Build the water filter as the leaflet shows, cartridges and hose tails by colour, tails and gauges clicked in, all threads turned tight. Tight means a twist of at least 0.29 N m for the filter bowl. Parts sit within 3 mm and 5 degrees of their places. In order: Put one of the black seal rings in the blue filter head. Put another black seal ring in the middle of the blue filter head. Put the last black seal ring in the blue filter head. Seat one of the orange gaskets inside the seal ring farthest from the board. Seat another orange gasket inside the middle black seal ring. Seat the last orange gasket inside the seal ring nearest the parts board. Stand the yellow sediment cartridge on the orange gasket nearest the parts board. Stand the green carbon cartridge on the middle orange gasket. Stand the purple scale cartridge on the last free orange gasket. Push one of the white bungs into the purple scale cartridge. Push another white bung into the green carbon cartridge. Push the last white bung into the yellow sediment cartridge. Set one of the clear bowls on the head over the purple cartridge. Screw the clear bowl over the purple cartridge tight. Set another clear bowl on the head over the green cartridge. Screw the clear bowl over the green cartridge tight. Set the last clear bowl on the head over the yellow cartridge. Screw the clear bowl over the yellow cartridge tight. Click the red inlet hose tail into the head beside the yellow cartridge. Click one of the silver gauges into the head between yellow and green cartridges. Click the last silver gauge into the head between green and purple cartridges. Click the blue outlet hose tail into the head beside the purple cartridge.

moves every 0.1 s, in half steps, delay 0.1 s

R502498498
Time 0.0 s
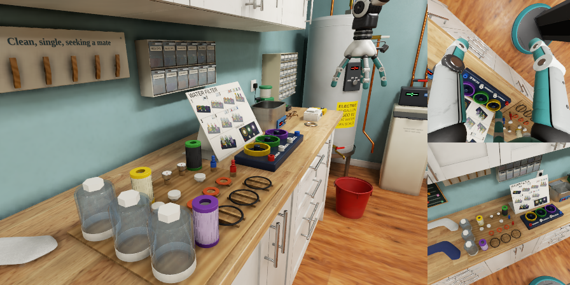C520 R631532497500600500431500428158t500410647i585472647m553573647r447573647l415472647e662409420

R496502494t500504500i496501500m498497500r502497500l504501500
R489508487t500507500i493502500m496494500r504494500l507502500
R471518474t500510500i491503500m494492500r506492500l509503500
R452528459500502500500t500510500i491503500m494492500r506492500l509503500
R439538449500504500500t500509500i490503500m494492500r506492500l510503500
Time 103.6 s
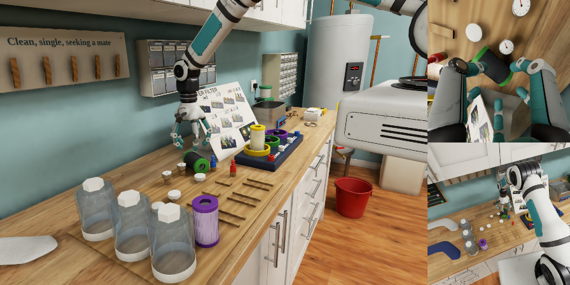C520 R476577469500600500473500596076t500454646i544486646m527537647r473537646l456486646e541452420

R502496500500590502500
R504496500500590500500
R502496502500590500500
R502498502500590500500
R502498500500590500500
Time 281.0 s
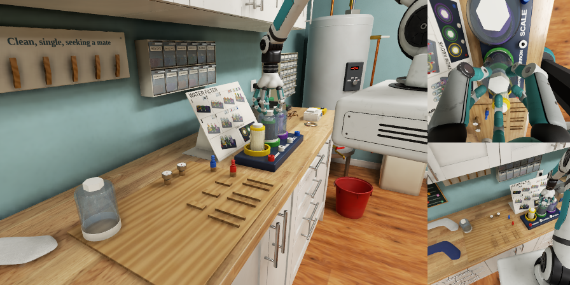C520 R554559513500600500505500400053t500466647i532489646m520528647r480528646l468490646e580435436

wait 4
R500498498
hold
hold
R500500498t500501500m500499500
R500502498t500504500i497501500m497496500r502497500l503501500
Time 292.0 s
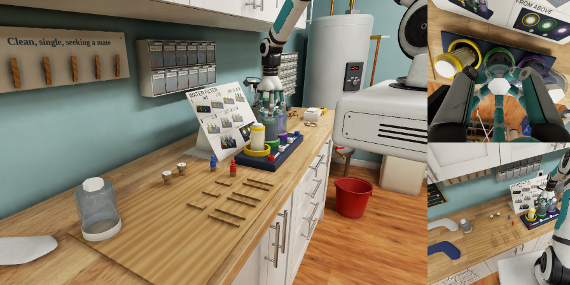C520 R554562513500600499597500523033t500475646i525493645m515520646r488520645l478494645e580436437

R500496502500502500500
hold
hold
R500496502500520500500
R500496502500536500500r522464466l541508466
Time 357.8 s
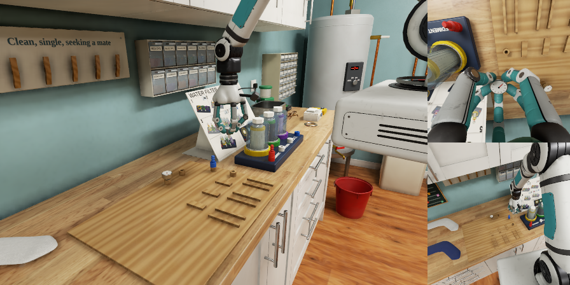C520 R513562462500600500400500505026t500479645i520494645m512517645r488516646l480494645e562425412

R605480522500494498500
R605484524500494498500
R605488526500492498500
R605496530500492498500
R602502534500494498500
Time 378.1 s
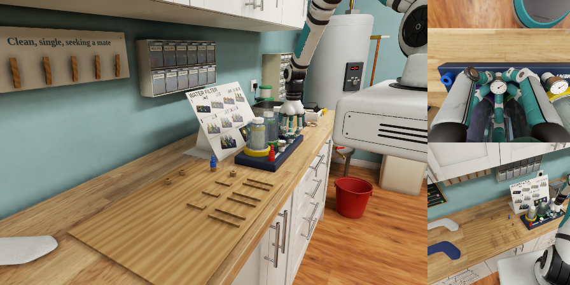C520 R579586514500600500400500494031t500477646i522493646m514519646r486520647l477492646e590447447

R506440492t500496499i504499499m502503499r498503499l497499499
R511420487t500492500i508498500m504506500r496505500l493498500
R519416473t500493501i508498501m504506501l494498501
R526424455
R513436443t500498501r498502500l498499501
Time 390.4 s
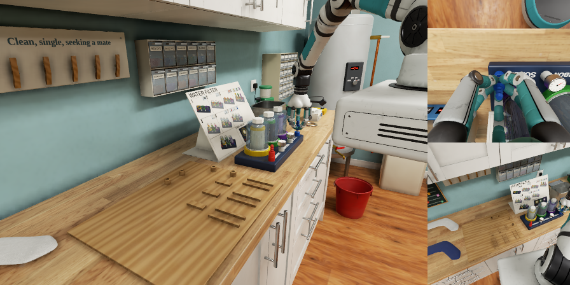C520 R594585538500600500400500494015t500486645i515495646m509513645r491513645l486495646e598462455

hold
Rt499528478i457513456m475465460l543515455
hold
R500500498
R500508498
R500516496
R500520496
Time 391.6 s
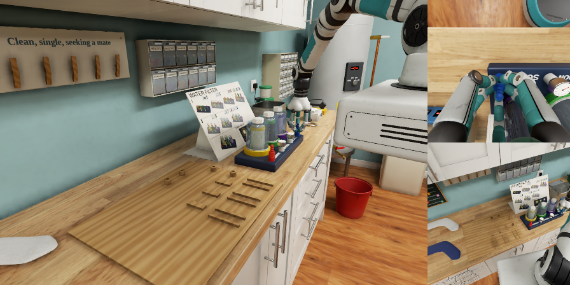C520 R594588538500600501400500494014t500486644i515495646m509513645r491513645l487496646e598465456

R500518498
R500508498
R500500498
R500494498
R500492498
hold
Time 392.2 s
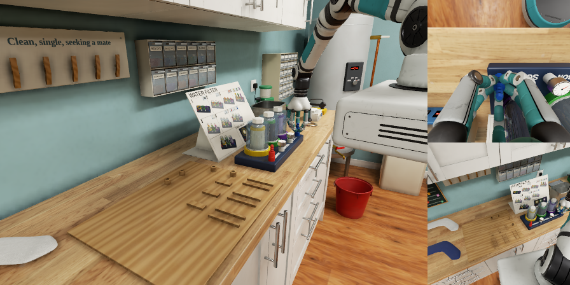C520 R594588538500600500400500494014t500486644i515495646m509513645r491512645l487496646e598464456

hold
R500496498t500516490i475508483m485479484r514480484l525508482
Rt500499500i499500500m500499500r500499500l501500500
Ri501500500m500501500r500501500l499500500
R500494498
R500484498t500500499m500500499r500500499
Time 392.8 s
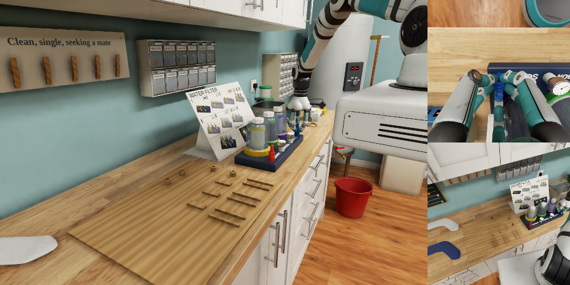C520 R594587538500600500400500494019t500483645i517494647m511515646r490514646l485495647e598464456

R500466498i500500499m500500499r500500499l500500499
R502436496t500496499i503499499m502503499r497503499l496499499
R504416494t500490501i509497499m505507500r494507500l489496500
R516416495t500486502i512496500m507510501r492510501l486495500
R528428496t500485502i513495501m508510501r492511502l486495501
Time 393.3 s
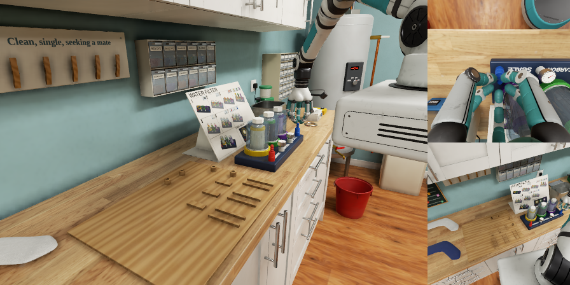C520 R594575538500600500400500494026t500479644i520494646m512518645r488517645l481494646e598456452

R535446484t500486501i512496501m508510501r492511501l487496501
R532458466t500488501i512496501m508510501r492511501l488496501
R519460437t500488500i512496500m507510500r492510500l488496500
R505456412t500489500i512496500m507510500r493510500l488496500
R496458398t500489500i511496500m507510500r493510500l488496500
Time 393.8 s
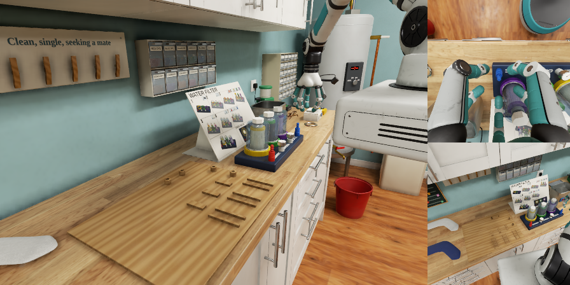C520 R602560530500600500400500494066t500458647i538487647m524533647r476533647l462487647e602442444

R490462397i508497500
R489468411
R490472429t500499500
R493482452
R496488470i501500500
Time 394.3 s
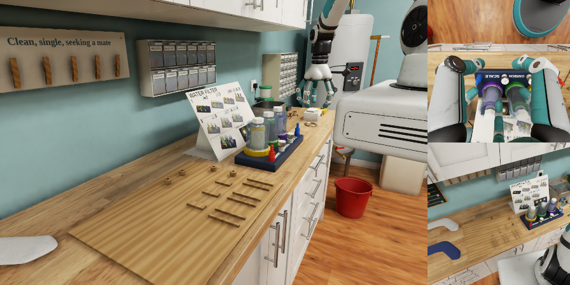C520 R599551506500600501400500494089t500447647i549484647m531542647r469542647l450484647e601423427

R499494484
hold
hold
hold
hold
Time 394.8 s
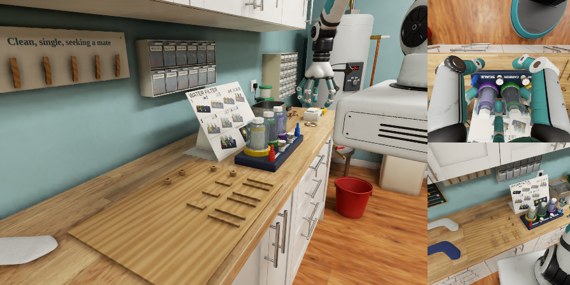C520 R598550502500600500400500494089t500447647i550484647m531542647r469542647l450484647e600421424

hold
R502500498
hold
hold
hold
hold
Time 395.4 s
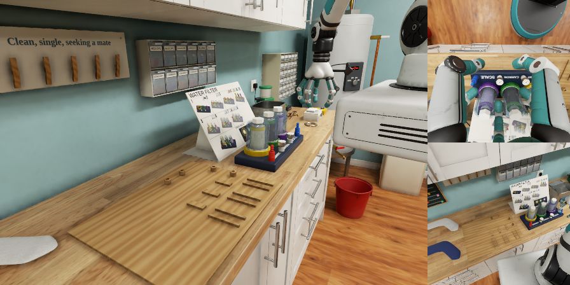C520 R599550502500600500400500494089t500447647i550484647m531542647r469542647l450484647e600421424

hold
hold
hold
hold
hold
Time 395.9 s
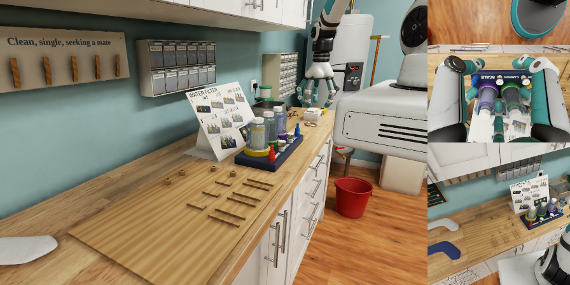C520 R599550502500600500400500494089t500447647i550484647m531542647r469542647l450484647e600421424

done
